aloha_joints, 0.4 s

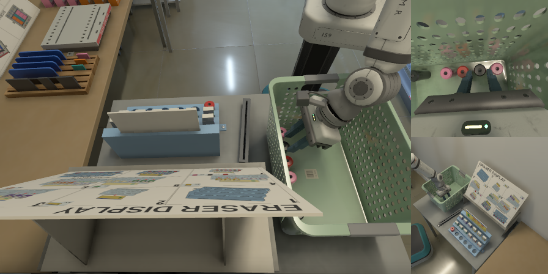R joints 0 40 111 -50 32 116, 591 -86 876, 13 -40 -91, -95 -32 0, 33. Torso joints 528. Camera 932 -164 1427, -45 -22 -86, -32 94 -7
[-0.007, 0.694, 1.930, -0.878, 0.551, 2.017, 0.30, 0.528]

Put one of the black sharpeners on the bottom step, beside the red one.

[-0.005, 0.704, 1.930, -0.893, 0.542, 2.030, 0.30, 0.528]
